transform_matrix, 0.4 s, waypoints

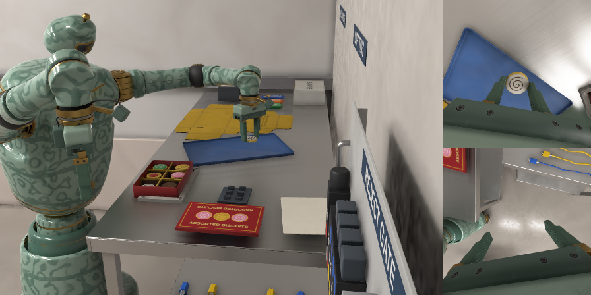R 641 -437 269, 0 1 -100, 71 -70 -1, 110. L 571 403 82, 1 -1 -100, -41 -91 0, 46. Base. Camera 1315 -1041 651, -48 80 -35, 86 50 -3
right matrix: 0.701 0.713 0.000 0.641 0.713 -0.701 0.008 -0.437 0.006 -0.006 -1.000 0.269; gripper: 0.110
left matrix: 0.912 -0.410 0.010 0.571 -0.410 -0.912 -0.007 0.403 0.012 0.002 -1.000 0.082; gripper: 0.046
base: 0.000 0.000 0.000

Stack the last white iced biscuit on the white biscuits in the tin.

left matrix: 0.912 -0.411 0.002 0.514 -0.411 -0.912 -0.008 0.252 0.005 0.006 -1.000 0.083; gripper: 0.044
